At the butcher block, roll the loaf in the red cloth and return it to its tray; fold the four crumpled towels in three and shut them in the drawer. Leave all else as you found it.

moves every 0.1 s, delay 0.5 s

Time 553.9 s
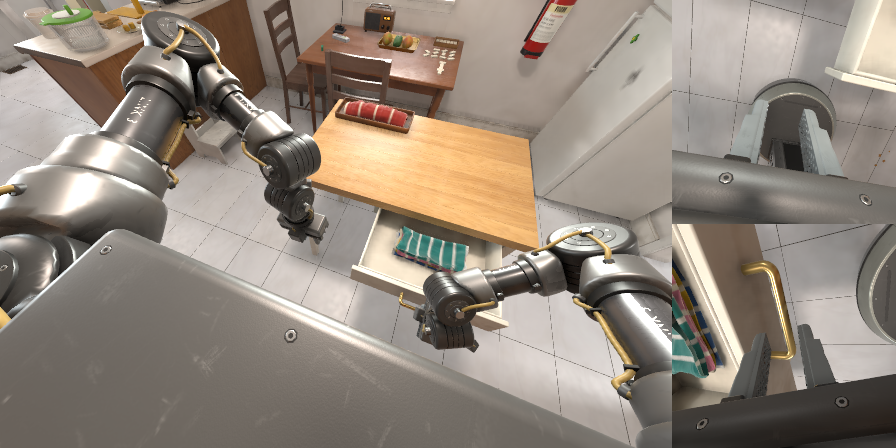C558 R566680283513594532465535413027e607586287 L483638325510599511592495462031e438542355

R503518508
R502513506
R501509503
hold
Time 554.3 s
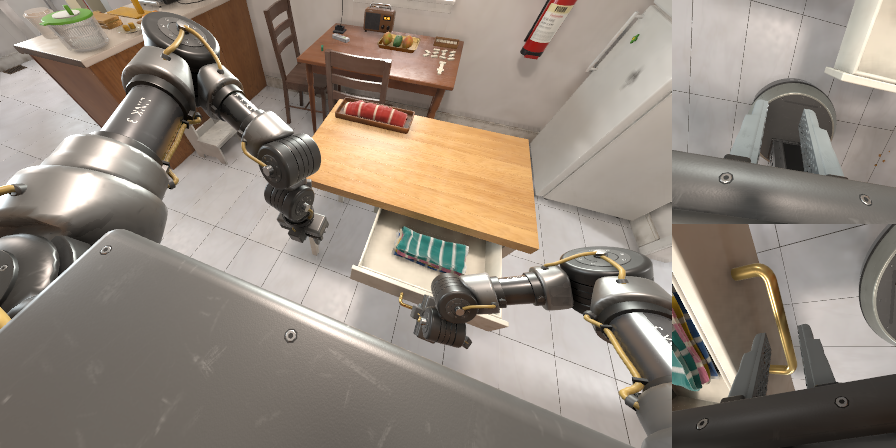C558 R567688286513594532465534413027e613592279 L483639325510599511592495462031e438542355

hold
hold
R500500500500500500493
hold
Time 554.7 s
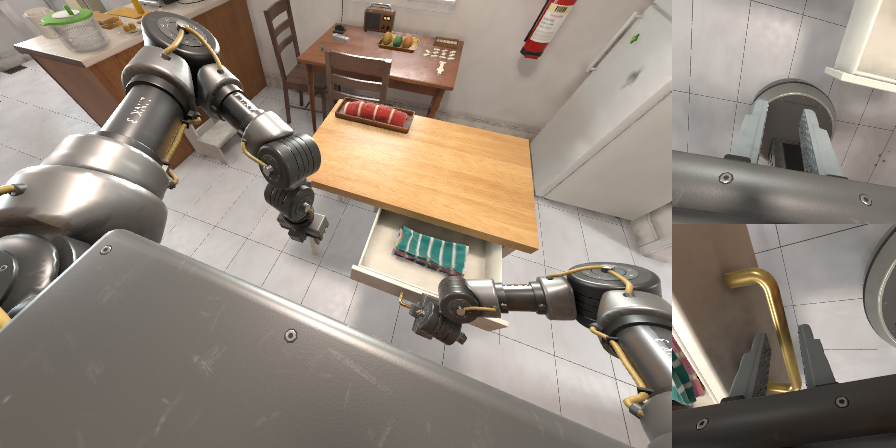C558 R568694288513594532465535413027e617596273 L483638325510599511592495462031e438542355

hold
hold
R500499500500500500494
hold
hold
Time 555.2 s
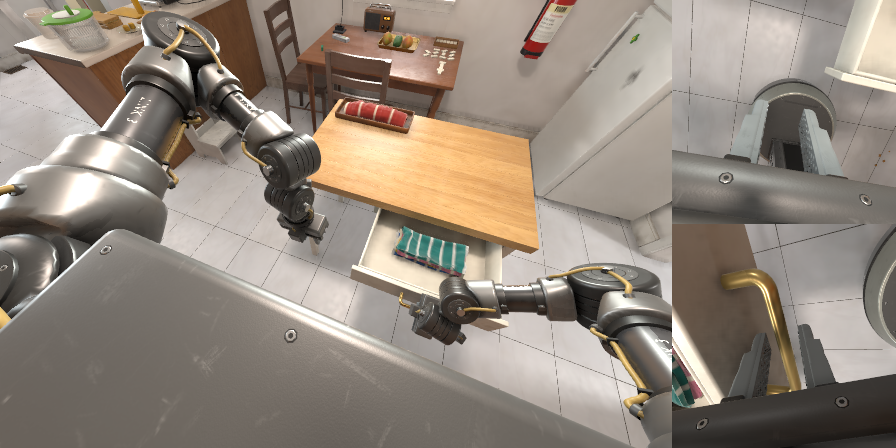C558 R568695288513594532465535413027e617596273 L483638325510599511592495462031e438542355

R501500502
R501500504
R502500507
R504500510501500499500
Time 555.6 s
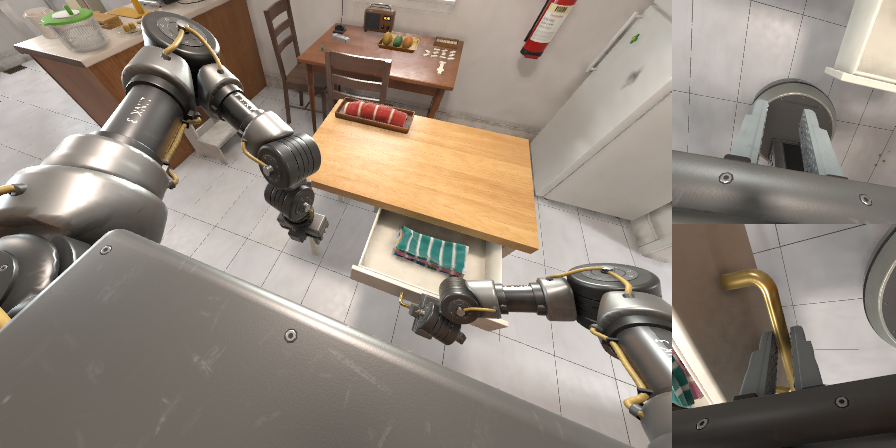C558 R568695288513594532465535413014e617596273 L483638325510599511592495462031e438542355

R505500514502500499500
R507499517
R508499519503501499500
R508499520504501499500
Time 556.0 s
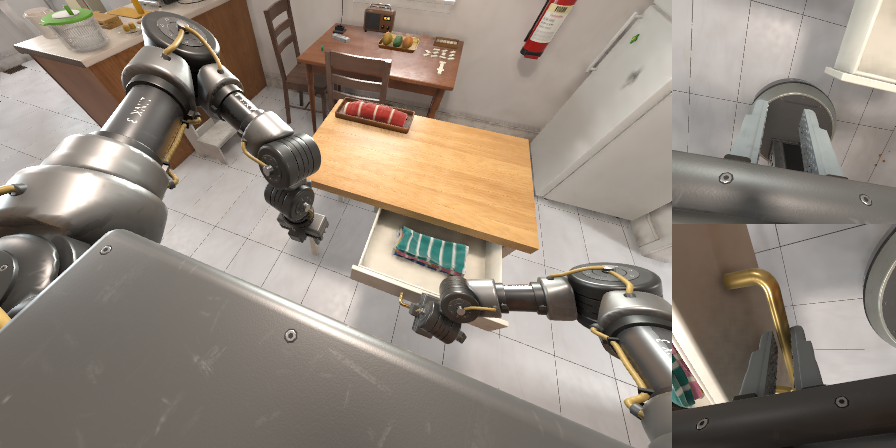C558 R568695289513594532465534413015e617596273 L483638325510599511592495462031e438542356

R508499521
R509499521504501498500
R510499523504501498500e504500496
R510499524504501498500e505500495
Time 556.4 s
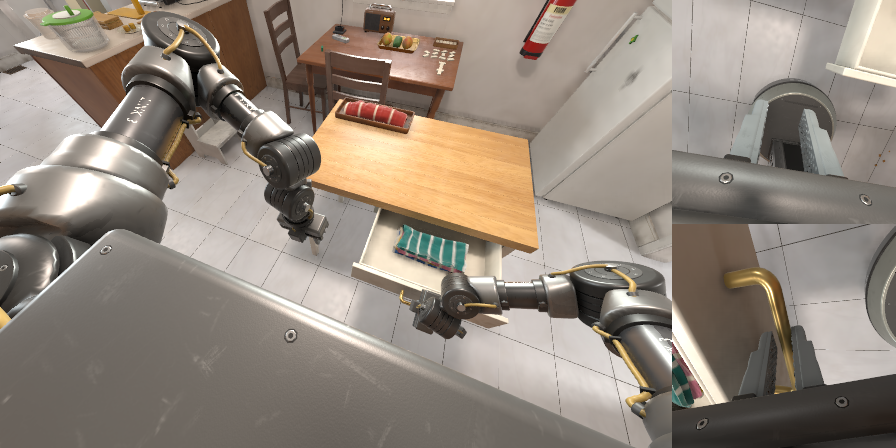C557 R570695293513594532466535413016e618595274 L483638325510599511592495462031e438542356

R510499525504501499500e503498498
R511499527504501498500
R511499528504501498500
R512498529504501498500
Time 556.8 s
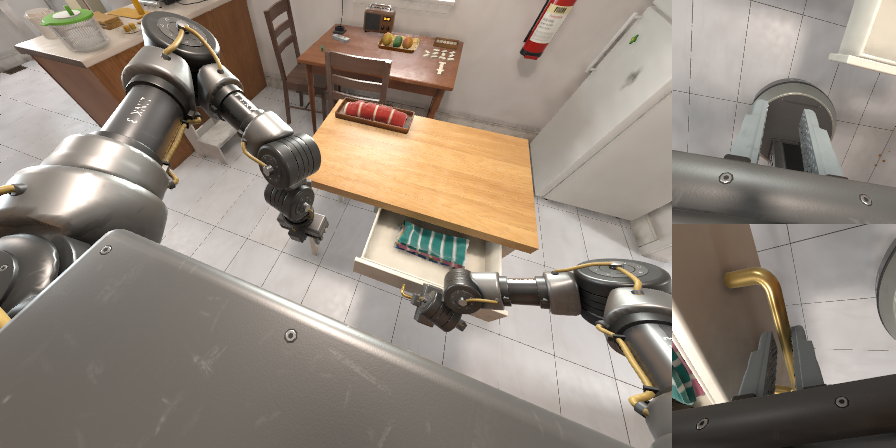C557 R572695298514593535466537414016e618594274 L483638325510599511592495462031e438542356

R512498529504501499500
R512498529505501499500
R512498529505501498500e498493507
R512498529
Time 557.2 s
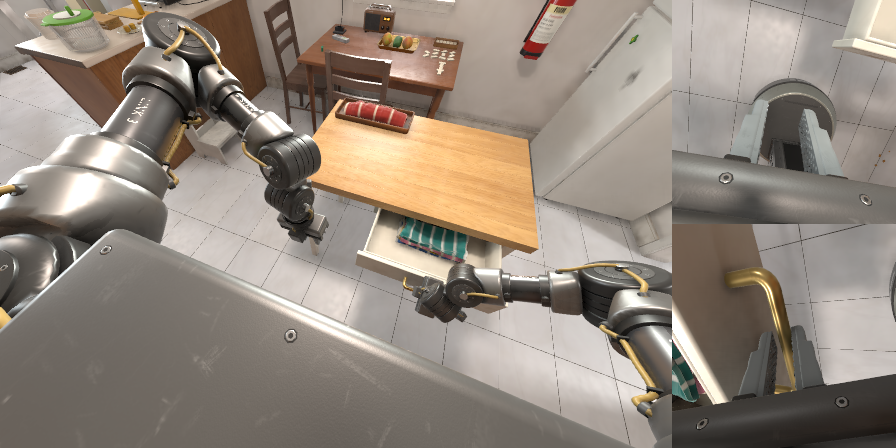C557 R574695305515592537466540415016e619594273 L483639325510599511592495462031e438542356

R513498530504501498500
R513498531504501499500
R513497531504501499500
R512497530504501498500
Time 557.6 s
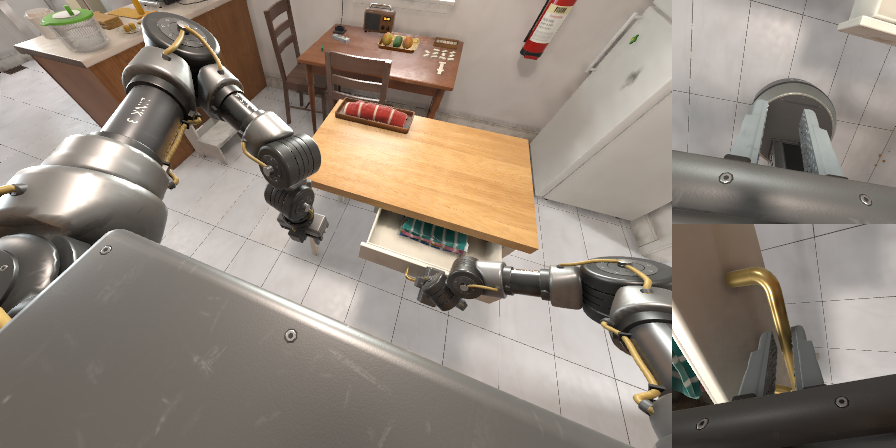C557 R578695313516590540467543416016e619592274 L483639325510599511592495462031e438542356

R512497530505501498500e495495507
R512497529e494495508
R512497529504501498500
R512497528504501498500
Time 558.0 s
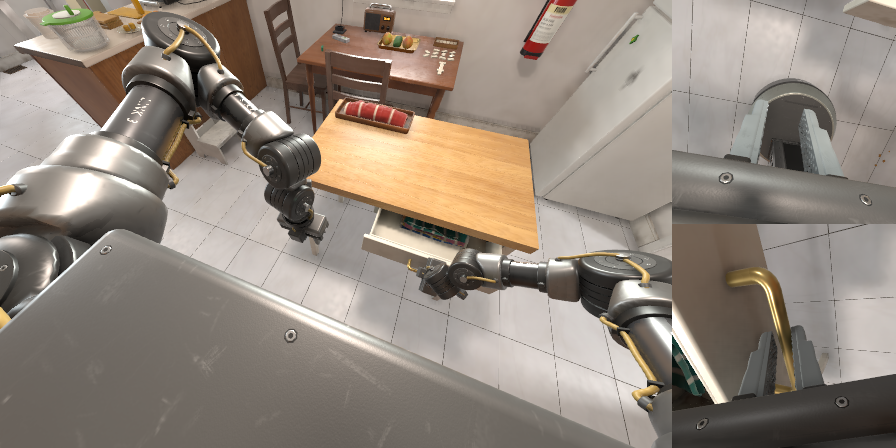C558 R581695322517589543467546417016e618590277 L483638325510599511592495462031e438542356

R512497528505501498500
R511497527
R511496525504501499500
R510496524504501499500
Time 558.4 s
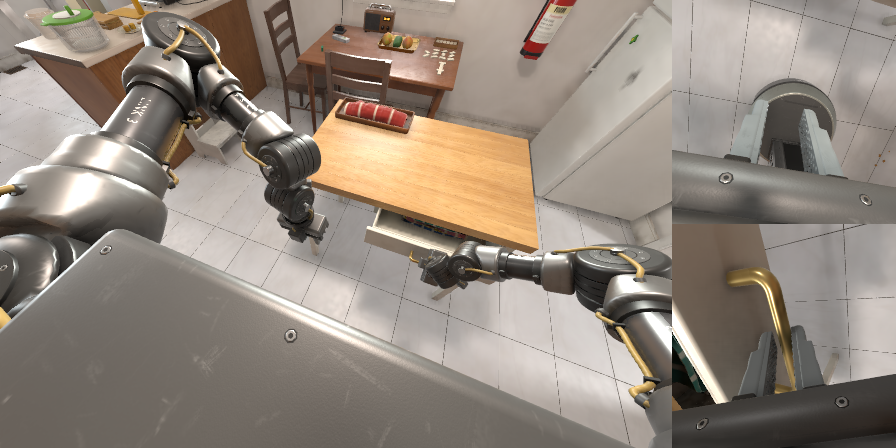C557 R585695331518587545468549419016e616589279 L483638325510599511592495462031e438542356

R510496524505501498500
R510496523
R509496521
R509496521503501499500e493497506
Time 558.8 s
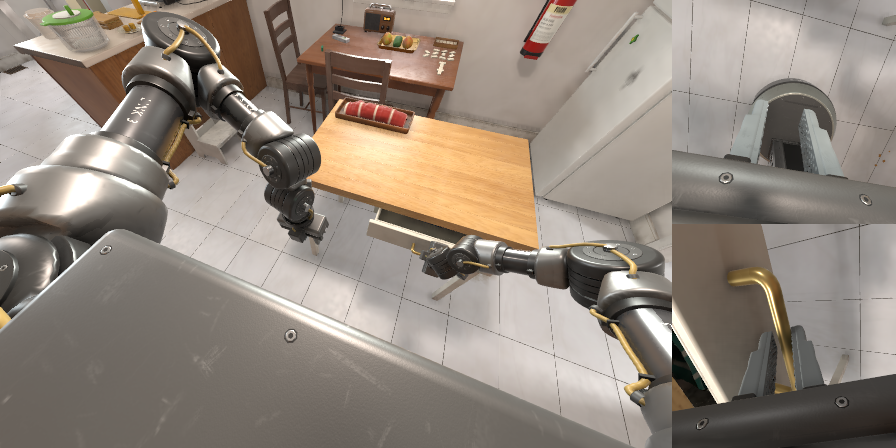C557 R588695339519586548469552420016e614589281 L483638325510599511592495462031e438542356

R509496521
R509496521
R509496520
R508496519503501499500
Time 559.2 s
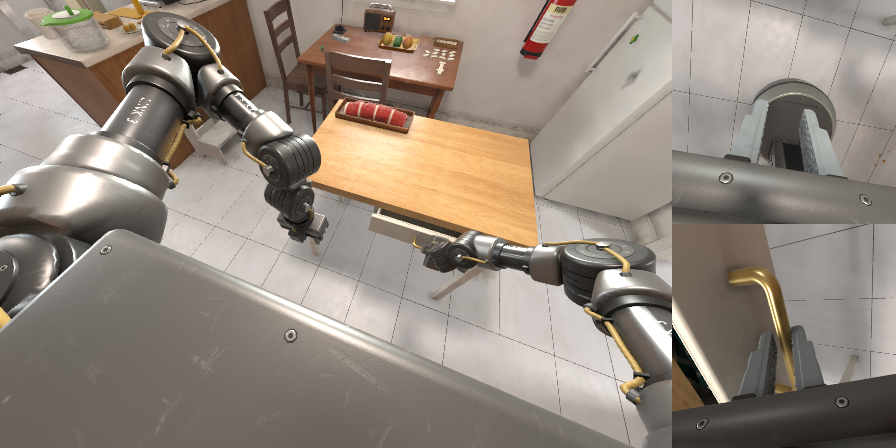C558 R591695345520584550469554422016e612590282 L483638325510599511592495462031e438542356

R508496518
R507496516
R506496514
R505496512
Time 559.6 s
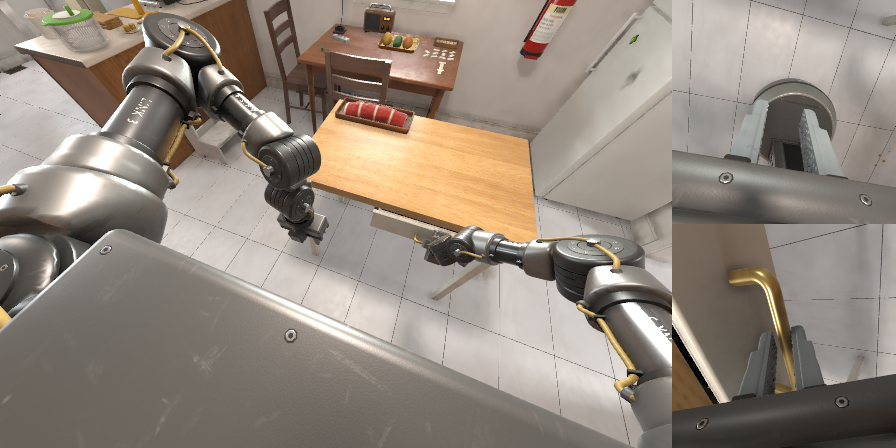C558 R593695350520584551469555422016e610590283 L483639325510599511592495462031e438542356

hold
hold
hold
hold
